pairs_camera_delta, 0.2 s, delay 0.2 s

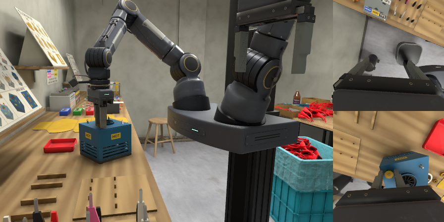R -230 43 869, -1 98 17, -62 -15 77, 31. L 171 -78 428, -2 98 17, -47 -16 87, 110. Base. Camera 337, 2 -98 -17

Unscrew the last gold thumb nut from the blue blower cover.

R: position x=+0 y=+0 z=+0 rotation rx=-0.7 ry=+49.4 rz=+8.8 | L: position x=+0 y=+0 z=+0 rotation rx=+0.0 ry=+0.0 rz=+0.1 | base forward=+0 left=+0 turn_left=+0.0
